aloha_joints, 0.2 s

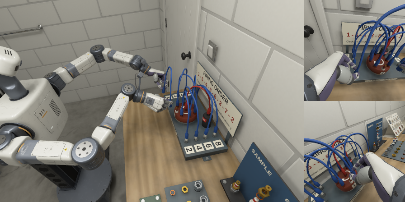R joints 87 11 -81 81 21 -83 140, 738 28 1014, 69 43 -59, 59 -80 10, 3, tips 16 34 124, 16 58 126, 6 45 63, -10 43 55, -22 42 51. L joints 101 49 -100 86 76 -38 81, 721 200 979, 24 -61 -76, -94 -34 -2, 2, tips 16 -34 124, 17 -56 125, 7 -46 63, -10 -43 55, -22 -42 51. Torso joints 581. Base. Camera 682 -582 1580, -4 74 -67, 99 -3 -10
[1.756, 0.854, -1.747, 1.504, 1.324, -0.662, 1.411, 0.02, 0.016, -0.034, 0.124, 0.017, -0.056, 0.125, 0.007, -0.046, 0.063, -0.010, -0.043, 0.055, -0.022, -0.042, 0.051, 1.512, 0.184, -1.411, 1.408, 0.369, -1.449, 2.436, 0.03, 0.016, 0.034, 0.124, 0.016, 0.058, 0.126, 0.006, 0.045, 0.063, -0.010, 0.043, 0.055, -0.022, 0.042, 0.051, 0.581, 0.000, 0.000, 0.000]

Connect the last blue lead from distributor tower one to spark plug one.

[1.704, 0.808, -1.723, 1.406, 1.357, -0.574, 1.422, 0.00, 0.019, -0.062, 0.112, 0.021, -0.029, 0.111, 0.007, -0.046, 0.063, -0.011, -0.043, 0.056, -0.022, -0.042, 0.051, 1.495, 0.067, -1.387, 1.227, 0.343, -1.451, 2.541, 0.00, 0.019, 0.063, 0.112, 0.021, 0.030, 0.112, 0.006, 0.045, 0.063, -0.010, 0.043, 0.055, -0.022, 0.041, 0.051, 0.578, 0.000, 0.000, 0.000]
